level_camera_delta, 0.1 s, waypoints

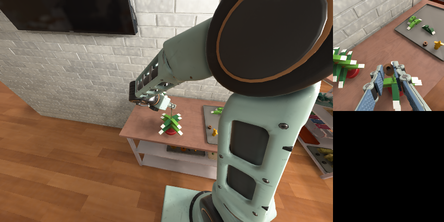R 26 431 478, 44 71 55, 78 -1 -62, 24. Base. Camera 687, 0 71 71, 100 0 0

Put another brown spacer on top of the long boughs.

R500526500500500500476 B500500500
